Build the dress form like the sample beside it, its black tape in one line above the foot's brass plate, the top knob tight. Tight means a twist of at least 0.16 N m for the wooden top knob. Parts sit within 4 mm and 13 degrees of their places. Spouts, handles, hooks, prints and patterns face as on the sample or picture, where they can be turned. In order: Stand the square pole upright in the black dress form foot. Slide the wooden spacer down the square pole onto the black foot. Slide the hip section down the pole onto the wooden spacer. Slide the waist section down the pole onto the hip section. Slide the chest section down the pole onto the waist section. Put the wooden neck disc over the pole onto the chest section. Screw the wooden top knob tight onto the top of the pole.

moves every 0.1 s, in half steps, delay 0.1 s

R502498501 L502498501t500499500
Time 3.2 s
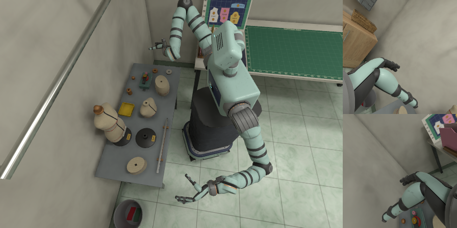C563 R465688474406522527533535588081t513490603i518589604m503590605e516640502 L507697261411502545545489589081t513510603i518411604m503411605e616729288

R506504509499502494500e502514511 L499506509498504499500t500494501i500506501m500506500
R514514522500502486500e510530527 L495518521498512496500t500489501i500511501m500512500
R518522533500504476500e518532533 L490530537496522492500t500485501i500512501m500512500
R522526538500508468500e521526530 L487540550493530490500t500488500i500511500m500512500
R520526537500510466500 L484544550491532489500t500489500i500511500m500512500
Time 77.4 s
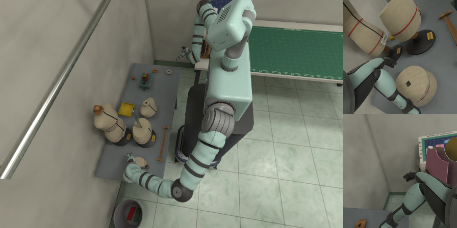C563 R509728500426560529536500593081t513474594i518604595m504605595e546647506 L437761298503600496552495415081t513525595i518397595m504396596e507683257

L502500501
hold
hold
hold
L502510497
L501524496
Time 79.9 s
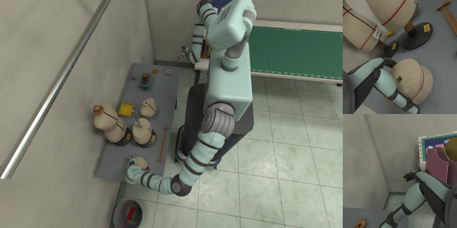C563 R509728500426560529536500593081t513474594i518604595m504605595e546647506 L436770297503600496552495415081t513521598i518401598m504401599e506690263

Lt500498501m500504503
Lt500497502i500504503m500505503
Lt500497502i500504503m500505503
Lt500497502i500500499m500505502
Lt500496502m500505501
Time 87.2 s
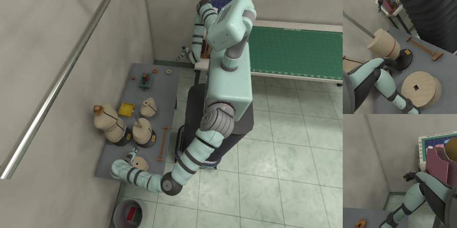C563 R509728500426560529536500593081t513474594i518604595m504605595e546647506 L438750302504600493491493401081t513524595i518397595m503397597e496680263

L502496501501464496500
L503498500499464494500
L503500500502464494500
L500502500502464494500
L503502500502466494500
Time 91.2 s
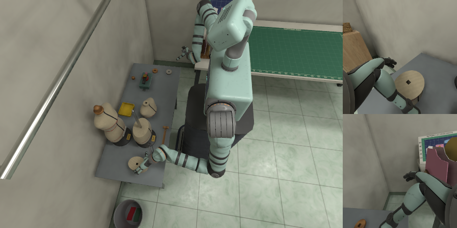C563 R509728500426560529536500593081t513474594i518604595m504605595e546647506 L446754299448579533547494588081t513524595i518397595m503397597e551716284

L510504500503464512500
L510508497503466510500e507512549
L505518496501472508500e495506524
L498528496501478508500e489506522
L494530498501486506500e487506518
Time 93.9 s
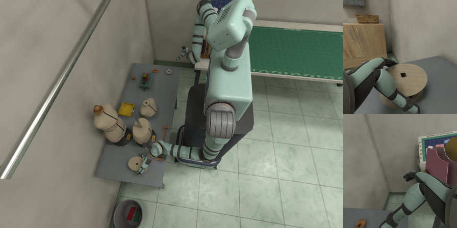C563 R509728500426560529536500593081t513474594i518604595m504605595e546647506 L439771300431571513514495599081t513520598i518402599m503403601e543721302

Lt500498502i500504503m500505503
Lt500497502i500504503m500505503
Li500499500m500505502
Lt500496502i500499499m500506501
Lt500495502m500505500
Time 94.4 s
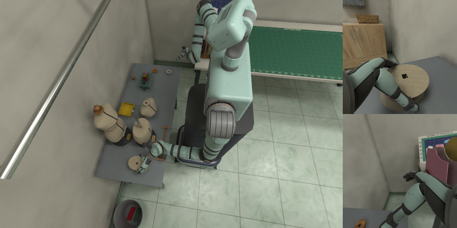C563 R509728500426560529536500593081t513474594i518604595m504605595e546647506 L439771300431571513514495599081t513516600i518405602m503410605e543721302

Lt500495503i500499499m500505500
Lt500499501i500498498m500505500
Lt500500499i499498498m500505500
Lt500491503i499508503m500502500
Lt500478505i499516505m500505500
Lt500467505i499522506m500510501
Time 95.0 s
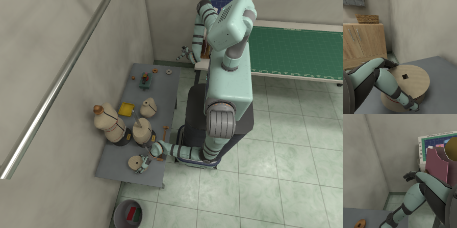C563 R509728500426560529536500593081t513474594i518604595m504605595e546647506 L439771300431571513514495599081t513514602i518407603m504417605e543721302

Lt500463504i499523505m500511500
hold
hold
Lm500511500
hold
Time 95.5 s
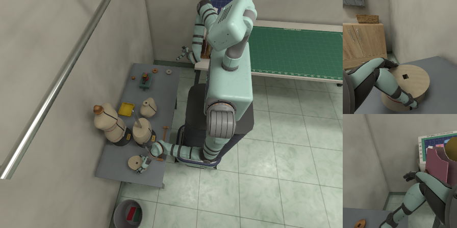C563 R509728500426560529536500593081t513474594i518604595m504605595e546647506 L439770300431571513514495599081t513511603i519411604m503417605e543721302

hold
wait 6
L501494498
L501488498
L498482499
L501480498i499520504m501513500e501498496
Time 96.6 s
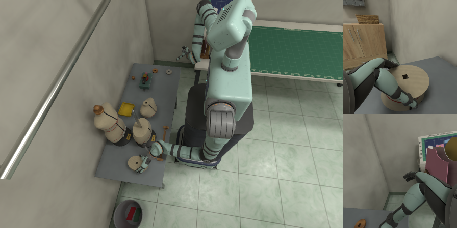C563 R509728500426560529536500593081t513474594i518604595m504605595e546647506 L439769300431571513514495599081t512511603i518411604m503417605e544721302

L501482498e501498496
L501484498e501500498
L501490498e500502500
hold
hold
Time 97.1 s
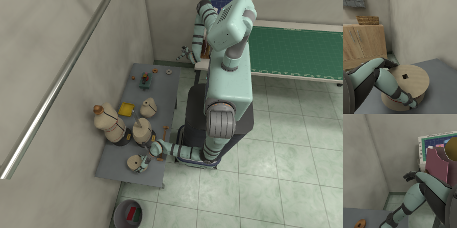C563 R509728500426560529536500593081t513474594i518604595m504605595e546647506 L439766300431571513514495599081t512511603i518411604m503416605e544721302

L502472501500506500500
L503444502500516500500
L504420505500524500500e516490457
L500404510500528500500e510488448
L501400513500532500500e504486446
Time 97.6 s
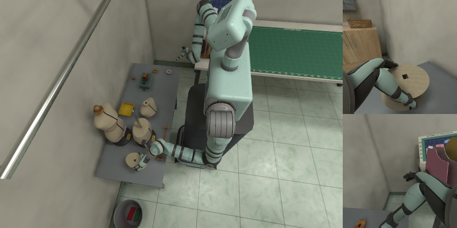C563 R509728500426560529536500593081t513474594i518604595m504605595e546647506 L439752301433571522527495596081t512511603i518411604m503416605e547720297

L500398514502534501500e496482443
L500398514502534501500e487480442
L500402514500536500500e479476440
L497406515500536500500e470472442
L496406517500536500500t502466503i498518504e463468442
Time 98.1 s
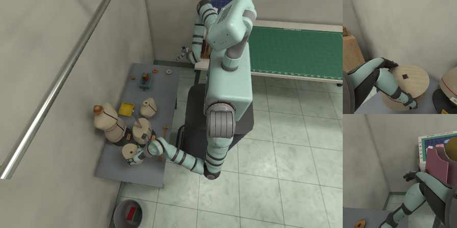C563 R509728500426560529536500593081t513474594i518604595m504605595e546647506 L440726307445571543557495582081t512511603i518411604m503416605e545715282

L496406517500536500500e456464441
L496406517502536501500e450458442
L493406517502536501500e446452444
L492404519500536500500
L490400520500536500500
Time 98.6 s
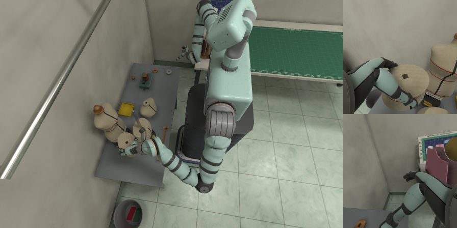C563 R509728500426560529536500593081t513474594i518604595m504605595e546647506 L439701313462571559581495558081t513510603i518410604m503416605e532705266

L489398519502534501500
L485398521502534501500
L484400523501534498500
L483412520501534498500e438438487
L484426516502534501500e448456500
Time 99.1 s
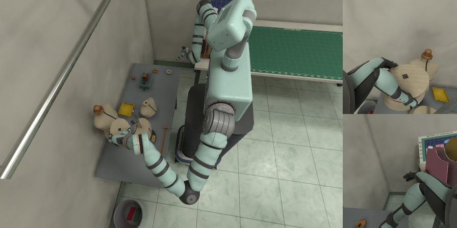C563 R509728500426560529536500593081t513474594i518604595m504605595e546647506 L436675319485572568596494528081t513510603i517409604m503416605e513685255

L485442514502534501500e455464505
L484452516500534500500e456470510
L481452526500530500500
L483452537502522501500
L496472534502512501500
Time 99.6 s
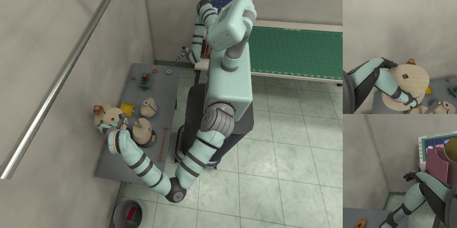C563 R509728500426560529536500593081t513474594i518604595m504605595e546647506 L431660326507572569600494497081t513510603i517409604m503416605e499674257

L508494523
L511500513
L508500506t500467503i500520505m500515500
hold
hold
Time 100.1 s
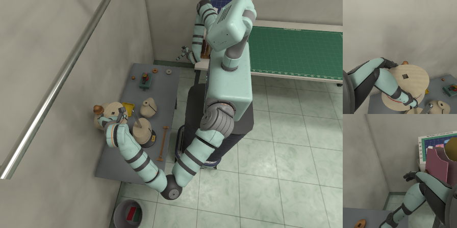C563 R509728500426560529536500593081t513474594i518604595m504605595e546647506 L432659331509572569600494494081t513511603i518409604m503416606e495672259

hold
L520498520
L543498540499502502500
L553496550e494500505
L554496551497502500500e490498507
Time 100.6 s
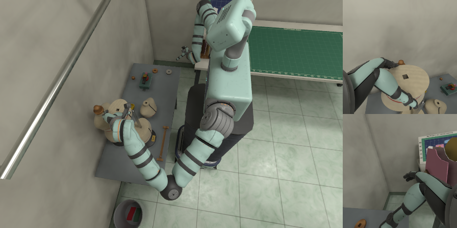C563 R509728500426560529536500593081t513474594i518604595m504605595e546647506 L437659336509572569600495493081t512511603i518409604m503416606e495672259

L544498541
L531500529500502500500
L519506518
L513512509
L508518503i499519504m501514500
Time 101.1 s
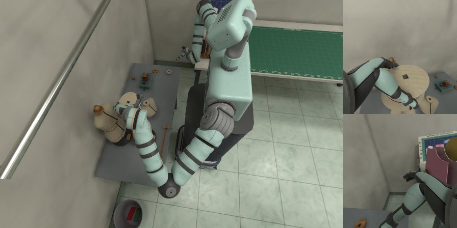C563 R509728500426560529536500593081t513474594i518604595m504605595e546647506 L446661346509573568600495492081t512511603i518409604m503417606e494672261

L503524500
L501526498
L503526500
L504526498e513528507
L502530497e514530508
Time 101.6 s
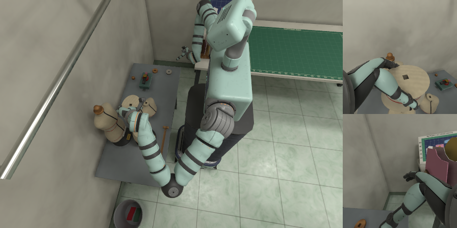C563 R509728500426560529536500593081t513474594i518604595m504605595e546647506 L447668346509573568600495492081t512512602i519409604m503417606e497678261

L501546498e523540509
L501564498e534552514
L503584500e546562518
L503598500e555566522
L501602498e559564525
